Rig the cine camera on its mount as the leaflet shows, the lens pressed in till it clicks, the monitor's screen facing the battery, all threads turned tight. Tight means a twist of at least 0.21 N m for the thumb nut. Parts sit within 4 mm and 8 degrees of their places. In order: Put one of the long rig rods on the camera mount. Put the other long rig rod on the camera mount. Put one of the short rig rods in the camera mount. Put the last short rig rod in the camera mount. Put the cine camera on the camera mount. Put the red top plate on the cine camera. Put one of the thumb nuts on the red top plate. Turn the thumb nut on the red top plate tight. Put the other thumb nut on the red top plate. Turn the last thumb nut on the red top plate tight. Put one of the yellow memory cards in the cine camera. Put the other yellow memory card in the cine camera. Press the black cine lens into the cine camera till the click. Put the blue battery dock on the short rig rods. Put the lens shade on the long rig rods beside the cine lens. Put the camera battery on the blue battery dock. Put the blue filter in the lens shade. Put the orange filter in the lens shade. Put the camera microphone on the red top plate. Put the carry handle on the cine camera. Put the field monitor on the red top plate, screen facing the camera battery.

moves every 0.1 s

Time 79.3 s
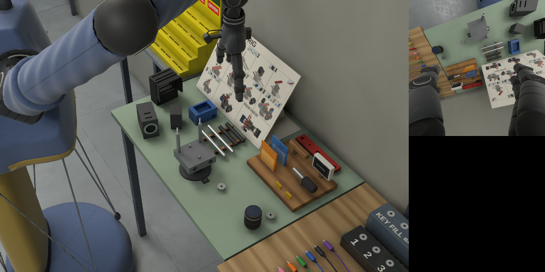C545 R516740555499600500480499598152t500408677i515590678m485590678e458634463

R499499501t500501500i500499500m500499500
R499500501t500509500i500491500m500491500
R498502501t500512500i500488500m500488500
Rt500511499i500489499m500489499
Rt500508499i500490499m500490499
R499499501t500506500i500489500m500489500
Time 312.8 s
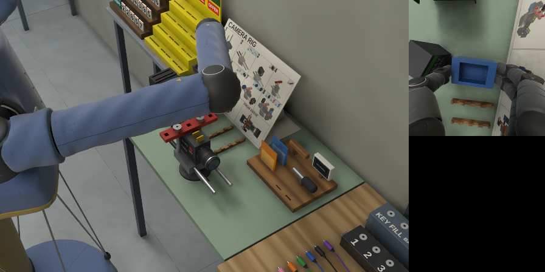C545 R494826615486599508583507556087t500439677i515549679m485547678e502710504

Rt500532497i500481497m500481497
Rt500533496i500477496m500477496
Rt500532496i500475496m500475496
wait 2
R499486500
R499473500
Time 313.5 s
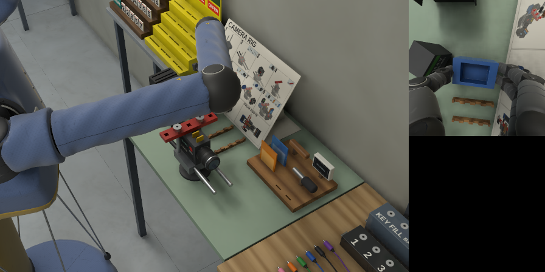C545 R494822615486599509583507556084t500442676i515549678m485548678e502709504

R498458499e497476496
R496449498e496470494
R494442497e495467492
R492444494e493464493
R490447490e489453489
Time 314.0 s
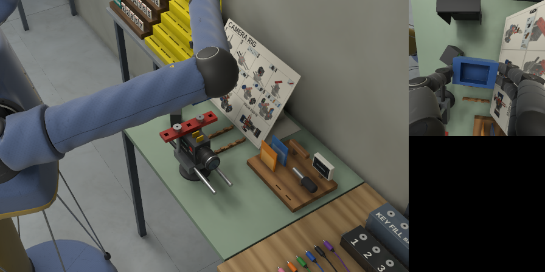C545 R492796613487599509583506556084t500442676i515549678m485548678e500693499

R486450484e489454484
R478462475500499500500e495470474
R471479467e501487468
R468501463
R469519464499499501500
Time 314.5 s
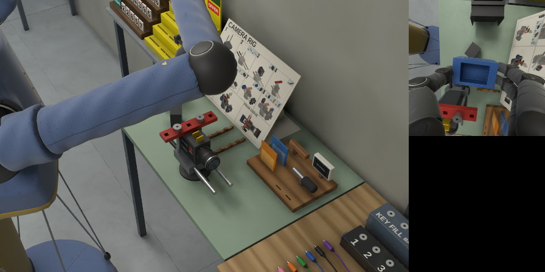C545 R479785598487599509582505556084t500442676i515549678m485548678e498679485

R472534468
R475540473e510526482
R478544477500499500500e509528486
R481545480e509529489
R487538486e507527495
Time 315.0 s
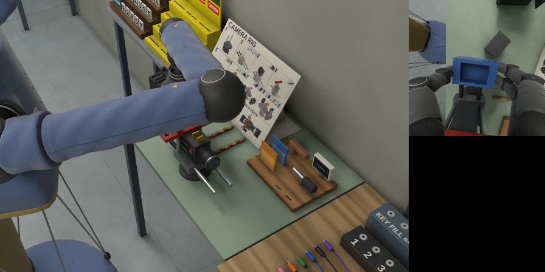C545 R468807584487599509582506558084t500442676i515549678m485548678e503692477

R492530492e505522499
R496516498
hold
hold
hold
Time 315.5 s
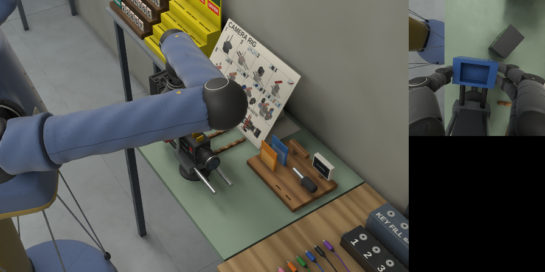C545 R467813583487599509582506558084t500442676i515549678m485548678e504697476

hold
hold
R502498497
R504497494500499500500
R505497493
R504498495
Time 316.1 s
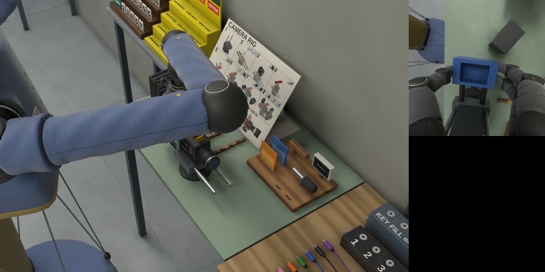C545 R469813581487599509581506558084t500442676i515549678m485548678e504697474

R502499497
hold
hold
hold
R502498496
R505498492
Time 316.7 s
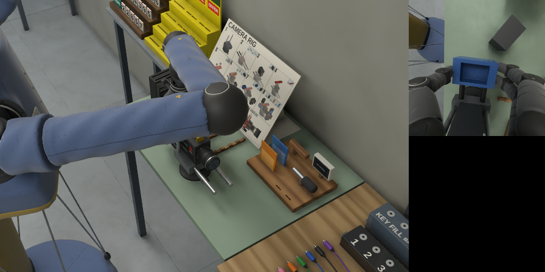C545 R470813579487599508581506558084t500442676i515549678m485548678e504697472

R507498489
R506499490
R505499492
R503499494
R501498497
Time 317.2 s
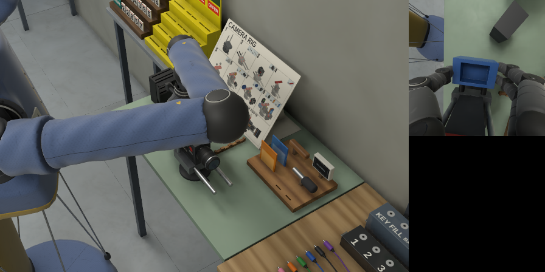C545 R473813575486599509581506558084t500442676i515549678m485548678e504698466

hold
hold
R500500500t500524498i500481498m500481497
R499500501t500508500i500493500m500493500
Rt500499500i500501500m500501500
R499498501t500498500i500502500m500502500
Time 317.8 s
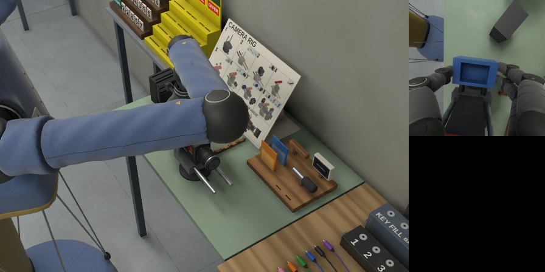C545 R473813575486599509581506558086t500441676i515550679m485549679e504698466

R499492500t500497500i500503500m500503500e498492500
R498485500t500497500i500504500m500504500
R498480501t500493500i500510500m500512500
R498482501t500496500
R499488501t500500501m500507499
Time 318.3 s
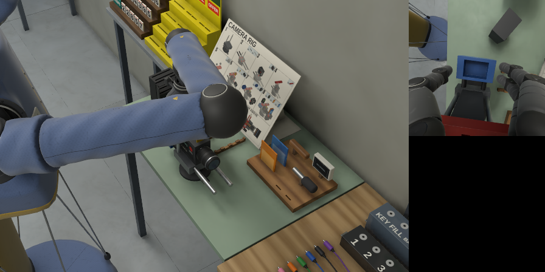C545 R473807575487599509581506558103t500434677i515559679m485559679e503693465

Rt500503500
hold
hold
R497490510499500499500t500495500i500505500m500505500
R494482521499500498500t500495500
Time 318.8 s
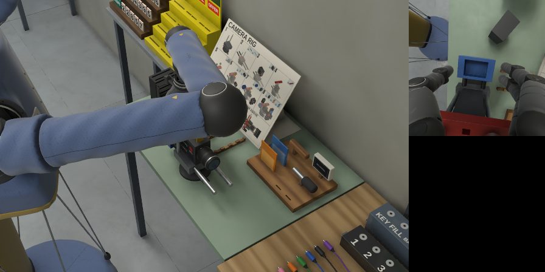C545 R473804576487599508581506558104t500436677i515562679m485562678e503691467

R489478536498500497500e494482540
R486480548498500497500m500502500e492482552
R485483556498499497500e489485562
R485487556498500497500e488490560
R485489555499500497500e486493558
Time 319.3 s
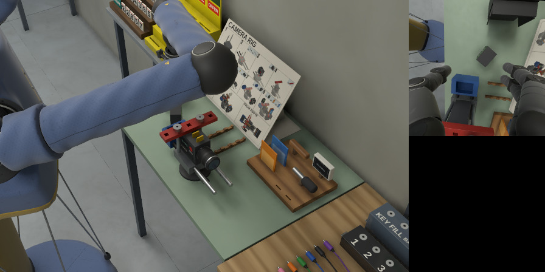C545 R467795600491600505581504558111t500432677i515566678m485566678e498683494

R484490557499500497500e485497558
R485493557499499497500e482500560
R485496557499500497500e479500559
R484499557499500497500e476500558
R485503554499500497500e474502557
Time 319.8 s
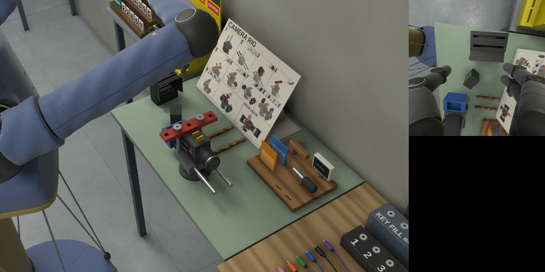C545 R460793629496600501581503559111t500432677i515566678m485566678e487681526

R488508543499499496500
R492512530
R496509515500500498500
hold
hold
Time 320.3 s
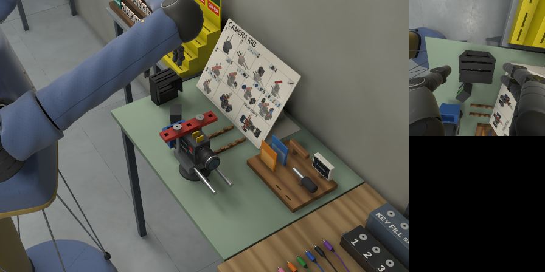C545 R457797643499600499581501559111t500432677i515566678m485566678e479683541

hold
hold
hold
hold
R498498499
hold
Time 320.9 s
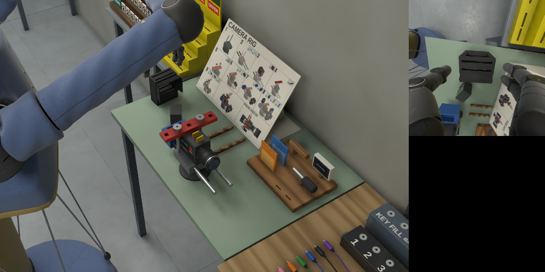C545 R456797643499600500581501559111t500432677i515566678m485566678e479683541

R499499499
hold
hold
R500510500
R500521500
R500530500501500500500
